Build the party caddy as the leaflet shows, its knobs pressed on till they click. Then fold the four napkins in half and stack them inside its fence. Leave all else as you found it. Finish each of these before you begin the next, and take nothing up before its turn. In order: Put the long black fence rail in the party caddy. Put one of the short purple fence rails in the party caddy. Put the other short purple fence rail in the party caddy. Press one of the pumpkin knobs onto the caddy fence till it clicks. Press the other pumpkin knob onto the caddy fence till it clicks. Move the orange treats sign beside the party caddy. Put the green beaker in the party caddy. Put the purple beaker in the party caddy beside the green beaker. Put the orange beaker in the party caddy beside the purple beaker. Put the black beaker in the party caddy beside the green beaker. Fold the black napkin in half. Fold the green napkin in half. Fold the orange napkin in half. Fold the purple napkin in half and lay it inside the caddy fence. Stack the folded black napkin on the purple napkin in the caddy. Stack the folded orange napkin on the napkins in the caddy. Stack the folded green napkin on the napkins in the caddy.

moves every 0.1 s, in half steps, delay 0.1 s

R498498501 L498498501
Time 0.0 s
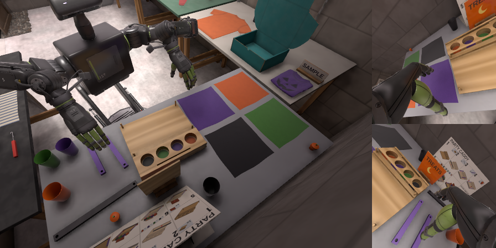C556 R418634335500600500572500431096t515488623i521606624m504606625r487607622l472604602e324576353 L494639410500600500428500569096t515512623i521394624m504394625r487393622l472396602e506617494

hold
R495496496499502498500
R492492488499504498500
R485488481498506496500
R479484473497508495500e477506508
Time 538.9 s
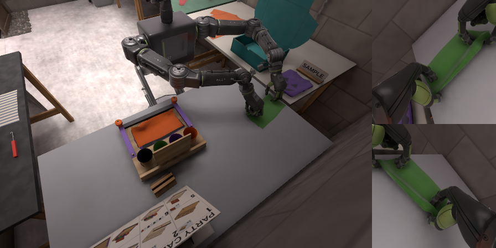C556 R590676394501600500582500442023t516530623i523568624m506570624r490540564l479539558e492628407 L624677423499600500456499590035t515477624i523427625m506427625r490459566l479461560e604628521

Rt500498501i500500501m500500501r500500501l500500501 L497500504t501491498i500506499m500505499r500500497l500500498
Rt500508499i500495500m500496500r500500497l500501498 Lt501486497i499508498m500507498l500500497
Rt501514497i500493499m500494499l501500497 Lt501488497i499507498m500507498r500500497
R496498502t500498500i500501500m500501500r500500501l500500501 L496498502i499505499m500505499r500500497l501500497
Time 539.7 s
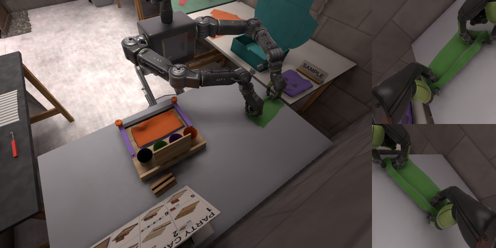C556 R590675395501600500582499442027t515526625i523567625m506569625r490540565l478539559e492628407 L624677424499600501456499590010t516462622i523437624m506436623r490460560l479460554e604628521

R496498502t501508498i500497499m500497499r500500499l500500499 Lt499501501i500501501l500500498
Rt501513497i500495499m500495499r500500497l501500497 L496496502t500497499i500503500m500503500
R494498501t501513496i499493498m500494498 Lt500495499i500504500m500503500r500499498l500499499
Rt501510498m500495499r500500497l501501497 Lt500497500i500503500m500502500
Ri500496499m500496499r500500497l501501498 Lt499501500i500501500r499499499l500499499
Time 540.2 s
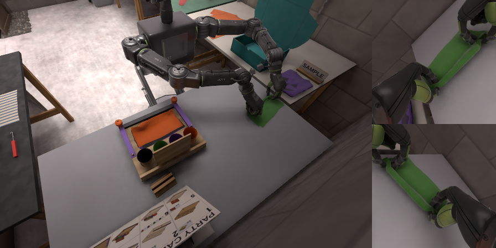C556 R590675395501600500582500442011t516537622i523563624m506564624r490540563l479539557e492628407 L624677424499600501456499590007t516462622i523440624m506439624r490459557l479460552e604628521

R498498501l500500498 Lt499503501m500500501r499499500l500499500
Rt500503499i500497500m500497500r500500497l500500498 Lr500500501l500500501
R496498502t500504499i500496500l500500498 L496498502t500503501i500499501m500499501r500500502
Rm500498500r500501497l500501498 Lt500504501i501497501m500498501r500502509l501502508
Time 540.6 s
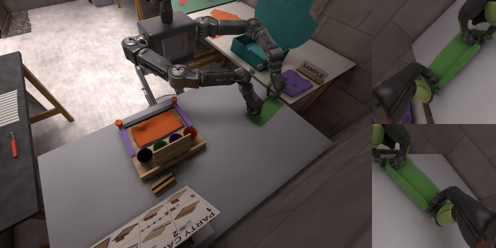C556 R590676395501600500581500442003t516541621i523560624m506560623r490540560l479540555e492628407 L624677424499600501456499590008t515463623i523441624m506440624r490458557l478459552e604628521

R496498502t500505499i499495499m500497499l500501498 L496498502t500498500i501500500m500501500r500502508l501502507
R496498502r500501498l500501498 Lt501492498i500503499m500504499r500500503l501500503
Rr500501499 Lt501488496i499505498m500506498r500500497l501500497
Rt500503499i500496499l500501499 Lt501490497i499505499r500500497l501500497
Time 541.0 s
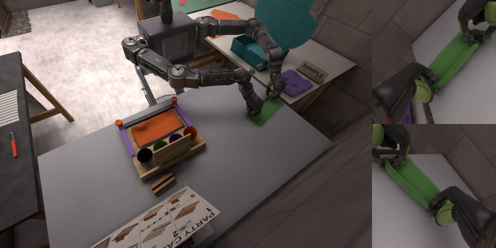C556 R590675395501600500582499442001t516542622i523559625m506559624r490541557l478541552e492628407 L623677424499600501456499590007t516463623i524441625m506441624r490460565l479461559e604628522

Rt500504499r499501499 Lr500500497l500500498
R496498502t500505498i500495498m499497499r499501499 L497498504r500500497l500500498
Rt500506498m499496499r500502499 Li499504499m500504499l500500498
Ri499495499 Lr500499497l500499498
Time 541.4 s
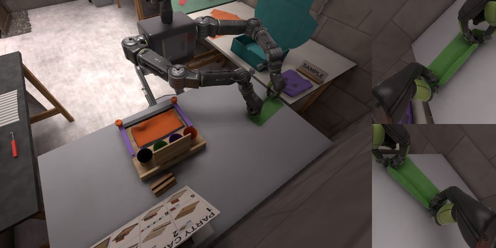C556 R589675395501600500581500442001t516542622i524558625m506558623r490542556l478542551e491628406 L623677424499600501456499590000t517457622i523443624m506443624r490460560l479461555e604628522

Lt500494498m499504499l500499498
Rt500506498i499495499 Li500504499m499504499r500499498
Rt500507498m500496499 Lr500499498l500499498
Lt500493498
Ri499495498 Li499505498m500504498r499499499l500499499
Rt500508497i499494498 Lm500505498r499499499
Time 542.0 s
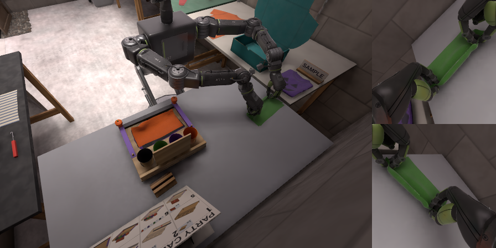C556 R589675395501600500581499442000t516542622i523557625m506558624r490543556l478542551e491628406 L623677424499600501456499590000t516458622i523444624m506444624r490458556l478459551e604628522

Rm500495498
Lr500499500
Lt500492497
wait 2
R495494503 L496494502
R495488503 L496488502
R495478503 L495476503499500498500
R493468504 L493466504
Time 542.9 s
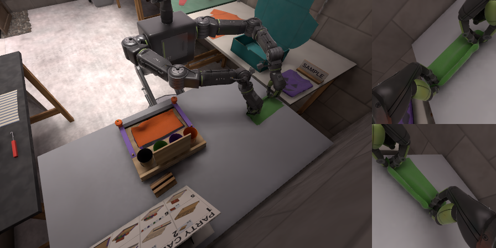C556 R589674395501600500582500442000t516543622i523557625m506557624r490543556l478542551e491628406 L623676425499600501456499590000t516457622i523444624m506444624r490457556l478458551e604628522

R492462506 L494462505499502498500
R492460506497500499500 L494462505499504498500
R492460506 L492462506497502499500
R490460507 L490460507497502499500
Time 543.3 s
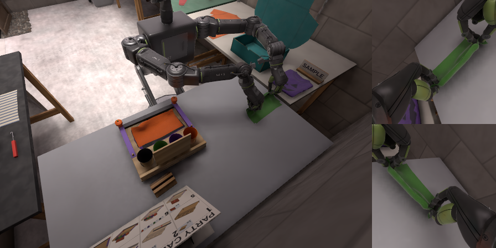C556 R588667397501600499582499442000t516543622i523556625m506557624r490543556l478542551e490624405 L622669426500600500458500591000t516457622i523444624m506444624r490457556l478458551e604626523

R487460509 L488456506499502498500
R482456509499502498500e492470493 L483456507498504496500
R475452513 L478452509
R469448514497502499500 L472448512499504498500
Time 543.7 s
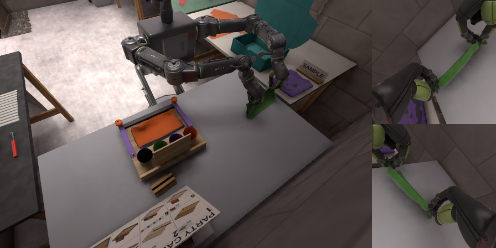C556 R585658398502600498581498441000t516543622i523556625m506557624r490543556l478542551e488619404 L620660427502600498459502591000t516457622i523444624m506444624r490457556l478458551e603625525

R465446516497502499500e477456487 L468446512497506499500
R465446516497502499500e477450490 L468448512497506499500
R465448516499504498500e478458491 L470446511496504497500
R466450518499504498500 L470450511499504498500
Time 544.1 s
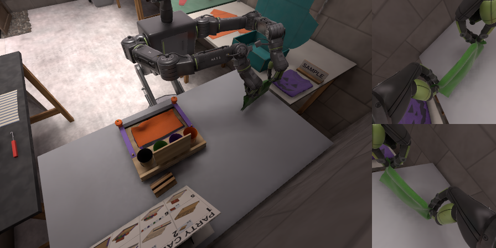C556 R579647402503600496580496440000t516543622i523556625m506557624r490543556l478542551e483610400 L614649429503600496463504593000t516457622i523444624m506444624r490457556l478458551e603622527

R467450515497502499500 L470450511499504498500
R471454513497502499500e481464498 L473454509499504498500
R478466509e486464503 L479466507
R485478506e491472505 L485478506499502498500
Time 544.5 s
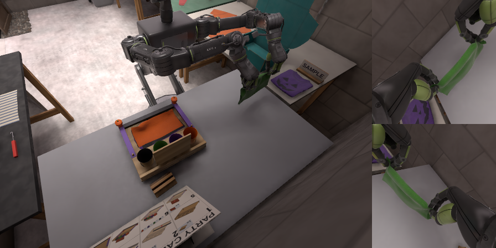C556 R572637405504600494579494439000t516543622i523556625m506557624r490543556l478542551e478603399 L608639431504600495465506594000t516457622i523444624m506444624r490457556l478458551e603620528

R492490502 L492488502
hold
R496498502
L498498501
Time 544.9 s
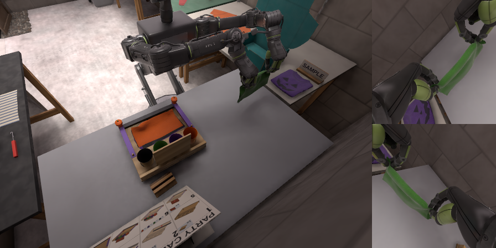C556 R571636405503600495579494439000t516543622i523556625m506557624r490543556l478542551e477599399 L607637432505600495466507594000t516457622i523444624m506444624r490457556l478458551e603619528

hold
hold
hold
hold
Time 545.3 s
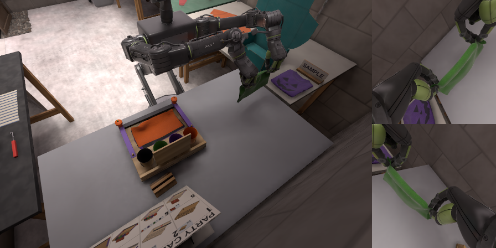C556 R571636405503600495579494439000t516543622i523556625m506557624r490543556l478542551e477599399 L607637432505600495466506594000t516457622i523444624m506444624r490457556l478458551e603619528

hold
hold
R488496499499500498500 L488496499
R478494496 L478494496
R459490490 L459490490500502500500e501492493
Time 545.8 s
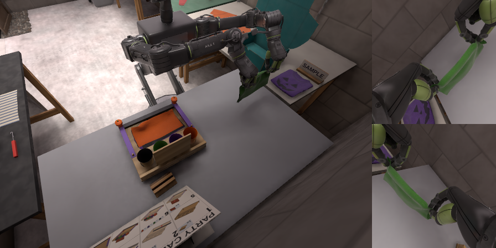C556 R571636405504600494579494439000t516543622i523556625m506557624r490543556l478542551e476599398 L607637432504600495466506594000t516457622i523444624m506444624r490457556l478458551e603619528

R442488487500502500500 L443488485e501484484
R434488485 L434488482498502501500
R432488486500502500500 L434488482
R432488486 L435488484500502500500
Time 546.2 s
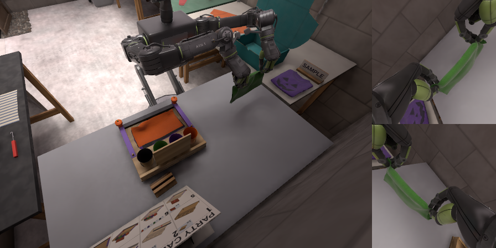C556 R560634402504600494578493438000t516543622i523556625m506557624r490543556l478542551e467598393 L596636428504600494467507594000t516457622i523444624m506444624r490457556l478458551e603616524

R433488483500502500500 L433488483
R431490480e435494480 L430490478500502500500
R426490475500502500500 L428490470500502500500
R424492467 L425492464500502500500
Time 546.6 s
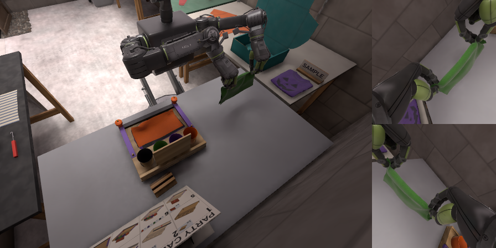C556 R546632398505600494577492437000t516543622i523556625m506557624r490543556l478542551e453597387 L582634424504600494468507595000t516457622i523444624m506444624r490457556l478458551e603613516

R423496461 L425494460
R423500456 L424496458e485474431
R423498456 L423498456e478472428
R422496457501502502500 L423498456
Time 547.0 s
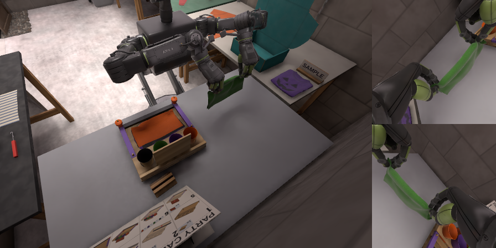C556 R530631390505600493577492437000t516543622i523556625m506557624r490543556l478542551e437600383 L566633416504600494469507595000t516457622i523444624m506444624r490457556l478458551e601609501

R423496456 L423498456
R423498456e419516504 L423496456500502500500
R423498456e419516508 L422498455
R423496456e421520512 L423498456
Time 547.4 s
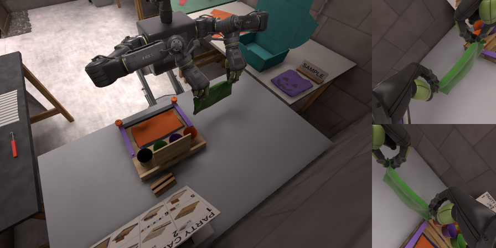C556 R513631380504600494576493436000t516543622i523556625m506557624r490543556l478542551e419604383 L550633406504600494469506595000t516457622i523444624m506444624r490457556l478458551e594604485

R424498458e427522515 L426498457
R424498458 L426496457
R424496458 L424496458
R426496457500502500500 L426496457
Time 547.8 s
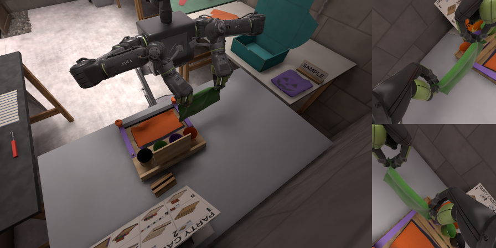C556 R497631371504600494577493436000t516543622i523556625m506557624r490543556l478542551e403608386 L534633396504600495470506595000t516457622i523444624m506444624r490457556l478458551e584600470

R426498457 L427498459e438486446
R427498459 L429498458e437486452
R427496459 L430498460498502501500e436492454
R429498458 L429498458e432496456
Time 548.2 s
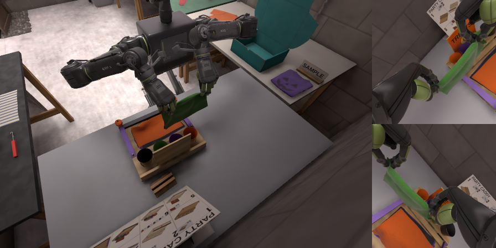C556 R480631361505600494576493436000t516543622i523556625m506557624r490543556l478542551e390613391 L517633386504600495470506595000t516457622i523444624m506444624r490457556l478458551e571598457

R433500458499502503500 L433498458e430494460
R444502457 L444502457e433484471
R457504457 L458504459e440484479
R468506456 L469506458e447498480
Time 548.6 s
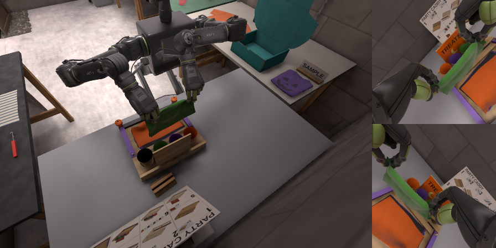C556 R466631351504600494576493435000t516543622i523556625m506557624r490543556l478542551e382616396 L503633376504600494471506595000t516457622i523444624m506444624r490457556l478458551e556596449

R472508456 L475508457
R476510458 L478510457
R480510461 L480510461
R486512469 L486512469
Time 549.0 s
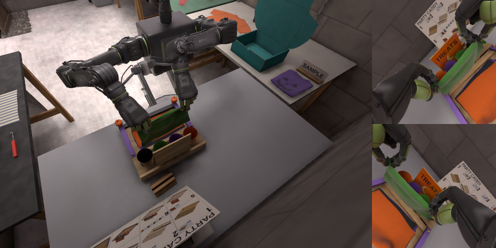C556 R460634341504600494576493435000t516543622i523556625m506557624r490543556l478542551e382618397 L497635366504600494471506595000t516457622i523444624m506444624r490457556l478458551e545597445

R493512479 L493514479
R500516487 L501516488
R505516493 L505516493
R505518497 L504518495
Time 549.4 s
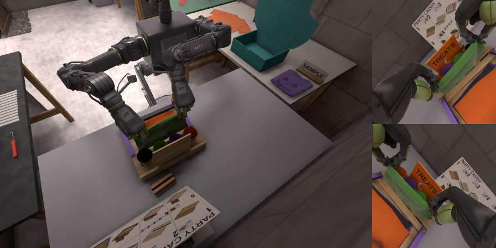C556 R458637335504600494576493435000t516543622i523556625m506557624r490543556l478542551e382619396 L495639360504600494471507595000t516457622i523444624m506444624r490457556l478458551e541600442

R502520499 L504520498
R499520503 L500522504
R496520509 L498522510
R494522514 L496522513
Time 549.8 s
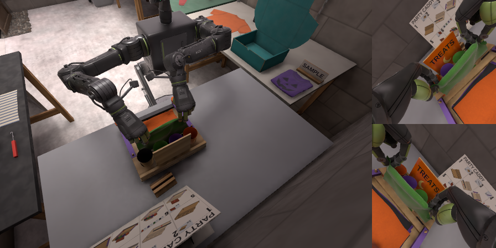C556 R458641334504600494576493435000t516543622i523556625m506557624r490543556l478542551e382620396 L495643359504600494471507595000t516457622i523444624m506444624r490457556l478458551e541602442

R493524517 L493524517
R490524521 L490524521
R490522523 L489522522
R486518525 L488518524
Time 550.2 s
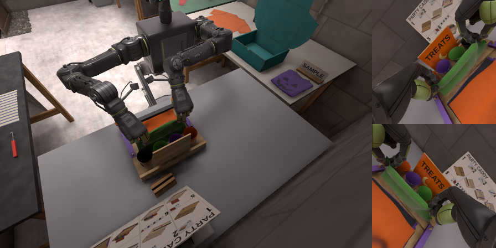C556 R457647337504600494576493435000t516543622i523556625m506557624r490543556l478542551e378622399 L493649362504600494471507595000t516457622i523444624m506444624r490457556l478458551e543605441

R485512528 L485512528
R484508531499498498500 L484508531
R484504531 L484506531
R489502522 L490504523
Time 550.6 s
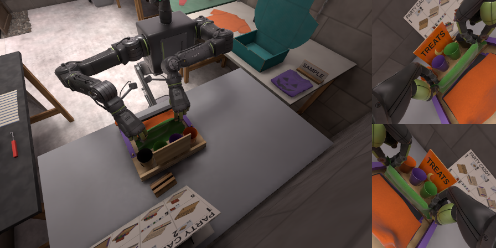C556 R453651343505600493576492435000t516543622i523556625m506557624r490543556l478542551e373624404 L490653368503600494471507595000t516457622i523444624m506444624r490457556l478458551e544605441

R494500514 L494500514
hold
hold
L499498503499500498500
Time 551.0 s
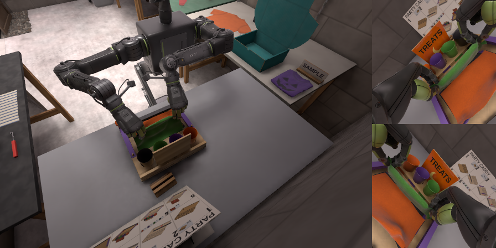C556 R452652346505600493576492436000t516543622i523556625m506557624r490543556l478542551e371624406 L488654371503600494471507595000t516457622i523444624m506444624r490457556l478458551e544605442

hold
hold
hold
R502496504 L503498505
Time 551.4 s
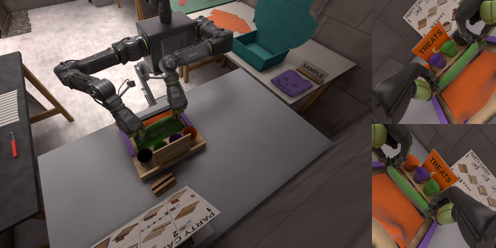C556 R452652346505600493576492436000t516543622i523556625m506557624r490543556l478542551e371624406 L488654371504600494471507595000t516457622i523444624m506444624r490457556l478458551e544605441

R505496504 L505498504
hold
hold
R499498503
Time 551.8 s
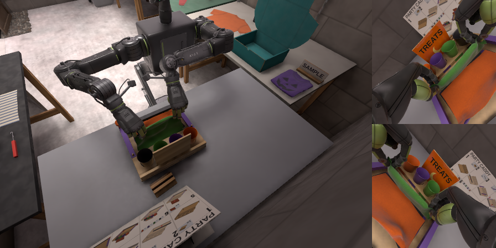C556 R452652346505600493576492436000t516543622i523556625m506557624r490543556l478542551e371624406 L489654371504600494471507595000t516457622i523444624m506444624r490457556l478458551e544605442

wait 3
R498500505 L499500507
R497504511 L497504511
R491508518497502499500 L491510518497500499500
R488514524 L488514524
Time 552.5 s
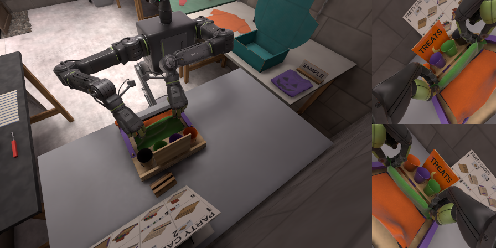C556 R451653347505600493576492435000t516543622i523556625m506557624r490543556l478542551e370624407 L488654372504600494471507595000t516457622i523444624m506444624r490457556l478458551e545605442

R485516528497500499500 L485516528497500499500
R485518528 L485518528496500497500
R485518528497500499500 L485520528e495516494
R485520528 L485520528497500499500e495530491
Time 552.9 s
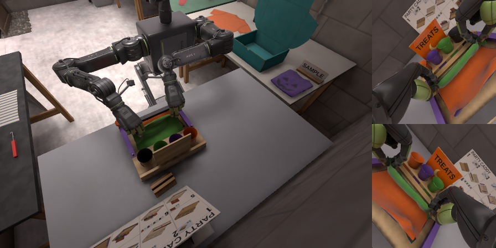C556 R448656352505599491576490435000t516543622i523556625m506557624r490543556l478542551e366625413 L485658377505599491471510595000t516457622i523444624m506444624r490457556l478458551e544606441

R486520525499500498500 L487520527497498499500e494526492
R488520524498500496500 L488520524e490516494
R489516522 L490516521499500498500e491512496
R490514521 L491516518e493522495
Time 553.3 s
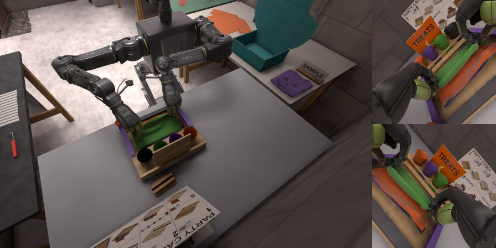C556 R445661356507599490575488435000t516543622i523556625m506557624r490543556l478542551e362626419 L482663382506599490470512595000t516457622i523444624m506444624r490457556l478458551e544611440

R491514518498500501500 L491514518497500499500e495528494
R492512515 L493512517e493522495
R495510512 L495510512e491514496
R497506508 L497506508
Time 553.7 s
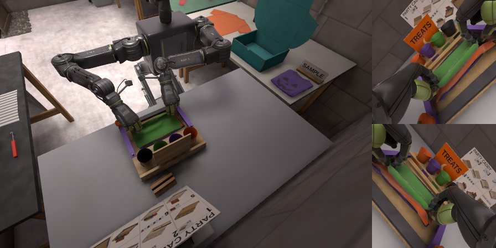C556 R443665360507599488575487435000t516543622i523556625m506557624r490543556l478542551e359626424 L480666386507599488470513595000t516457622i523444624m506444624r490457556l478458551e543616439

hold
L501500502
R501498502
hold
Lt500493497
R501496502t500502499i499498499m500499499r500499502l500499501 Lt500498499i500502499m500501499r500501502l500501501
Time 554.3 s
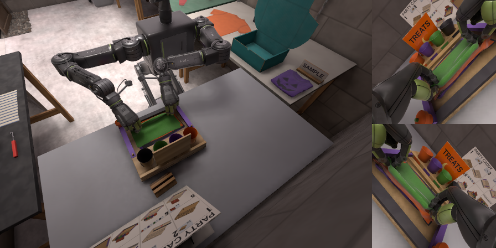C556 R442666361507599489575487435000t516543622i523556625m506557624r490543556l478542551e359626425 L479667386507599488470513595000t516457622i523444624m506444624r490457556l478458551e543617439

Rt499493501i500504500m500504500r500499504l501499503 Lt499507501i500496500m500495500r500501504l501502506
Rt499487502i500508501m500507501r500496507l501497506 L501496502t499513502i500492501m500491501r500503507l501502505
Rt499486502i501508501m500507501r500498508l501498507 Lt499514502i500492501m500491501r500502507
R503496501t500491501 Lt499508501m500495501r500501505l500500502
L501496502r500500502l500500502
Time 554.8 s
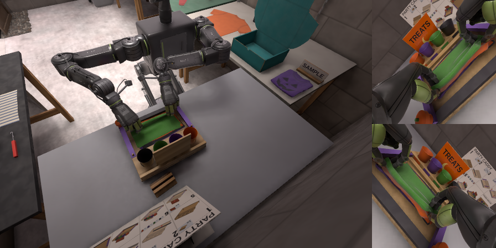C556 R442666361507599489575487435016t515532624i524563625m506563625r490540563l479539557e359626425 L479667386507599488470513595016t515468624i523437625m506437625r490460563l479461556e543616439

R501494502t500499500l500500501 Lr500500502
L501496502l500500502
R500494504e498506505 L500494504
R499492507e497506506 L499492507
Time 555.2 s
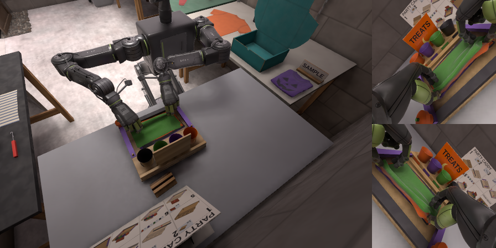C556 R442665361507599489575487435021t515528624i524565625m506565625r490540566l479539559e359626425 L479667386507599488470513595021t515471624i524435625m506435625r490460566l478461558e543616439

R497490511e495504512 L497490511l501500501
R495490512e495502516 L495490512
R494492514e494502519 L494494514
R494494514e493504517 L492496515
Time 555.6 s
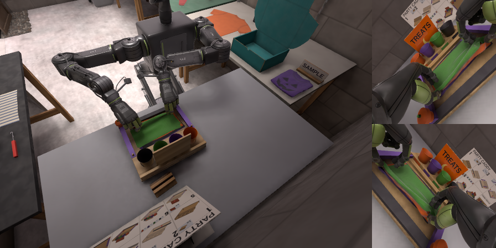C556 R441664363507599488575487435021t515528624i524565625m506565625r490540566l479539559e358627427 L478665388507599488470513595021t515471624i524435625m506435625r490460566l479461559e543616439

R494496514 L492496515
R492496515 L494496514
R493494513 L496494513
R495494512 L495494512
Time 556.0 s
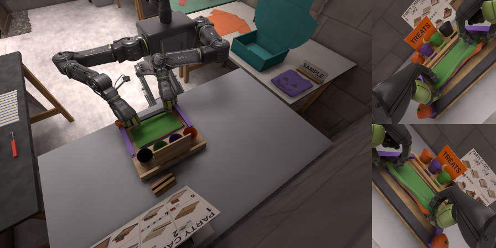C556 R440663366507599488575487435021t515528624i524565625m506565625r490540566l479539559e357628430 L477665391507599488470513595021t515471624i524435625m506435625r490460566l479461560e542615439

R497490508 L497490508
R498484505 L498484505
R503476501 L501476502
R505470497 L504470495e496468505
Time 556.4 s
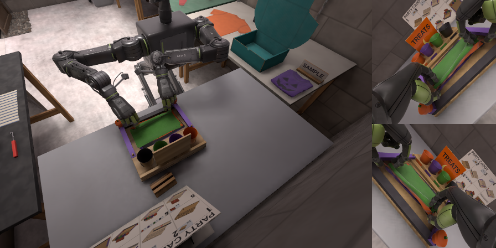C556 R438661367507599488575487435021t515528624i524565625m506565625r490540566l479539559e356628432 L476663393507599488470513595021t515471624i524435625m506435625r490460566l479461560e541614439

R510466488 L510468488e497456508
R512466485 L512466485e502466508
R513472482 L512470485e503482505
R513476482 L512476485e502488504
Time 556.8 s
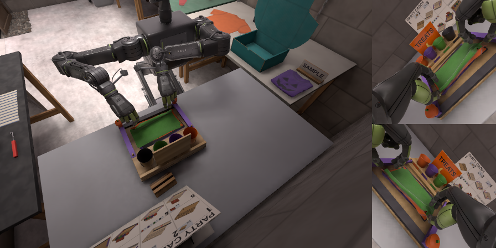C556 R440655365507599489575487435021t515528624i524565625m506565625r490540566l479539559e358627428 L477656391507599488470513595021t515471624i524435625m506435625r490460566l479461560e541607440

R508486489 L508486489
hold
hold
R501498502
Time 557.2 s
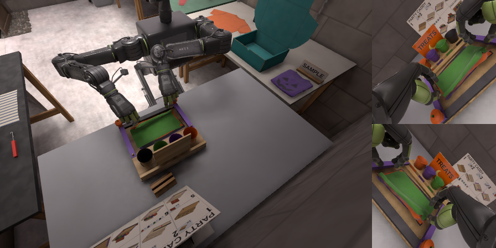C556 R441652363507599489575487435021t515528624i524565625m506565625r490540566l479539559e359627424 L478653388507599488470513595021t515471624i524435625m506435625r490460566l479461560e542606441

hold
hold
R503498501 L503500501
hold
R502498499
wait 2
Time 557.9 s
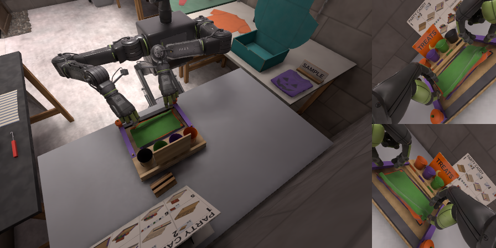C556 R441652363507599489575487435021t515528624i524565625m506565625r490540566l479539559e359627424 L478653388507599488470513595021t515471624i524435625m506435625r490460566l479461560e542606441

hold
R504502503t500495500i500506500m500506500 L501502502t500506500i500494500m500494500
R505506502503500501500 L501506502503500501500
R508510503504500503500 L504512503505502502500
R510516502506500503500t500498500 L505516504506502503500
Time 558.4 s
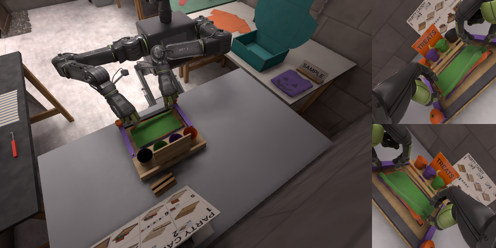C556 R442653363507599489575488435029t515525624i524569625m506569625r490540566l479539559e360627424 L478654388507599489470513595029t514475624i524431625m506431625r490460566l479461560e542606441

R513520502507500505500 L505520504507500505500
R512520501507500505500 L505522504508500507500
R510520502507498505500 L505522504507500505500
R511520503507498505500 L505522504506500503500
